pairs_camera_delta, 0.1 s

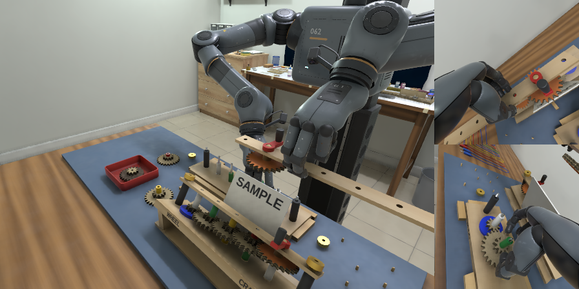R 108 112 657, 0 90 44, 2 44 -90, 24, tips 17 18 108, 26 73 109, 6 45 64, -13 42 57. L 143 30 421, -3 89 46, 73 -29 62, 24, tips 17 -27 123, 25 -68 124, 6 -68 124, -14 -43 56. Camera 1260, 3 -89 -45

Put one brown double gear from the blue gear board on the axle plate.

R: position x=-7 y=-40 z=-20 rotation rx=+0.0 ry=-0.1 rz=+0.1 grip=+4 thumb thumb_x=+0 thumb_y=-2 thumb_z=+0 index index_x=+1 index_y=+3 index_z=+0 middle middle_x=+0 middle_y=-2 middle_z=+7 ring ring_x=+0 ring_y=-2 ring_z=+6 | L: position x=+0 y=-1 z=+0 grip=-15 thumb thumb_x=+2 thumb_y=-23 thumb_z=-7 index index_x=+0 index_y=+12 index_z=-3 middle middle_x=-1 middle_y=+12 middle_z=-5 ring ring_x=+0 ring_y=+0 ring_z=+0
